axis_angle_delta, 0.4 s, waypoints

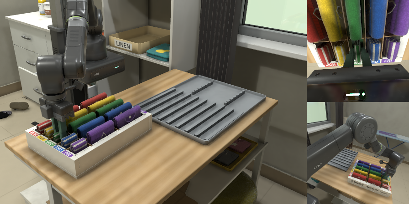R 534 -507 87, 0 0 -100, 100 6 0, 17. Base. Camera 1324 -944 638, -59 66 -45, 74 67 1

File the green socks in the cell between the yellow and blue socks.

position: 0.0 0.0 -0.1; rotation: 0.35 0.64 -0.68 0.3; gripper: 3.4
base: 0.0 0.0 0.0
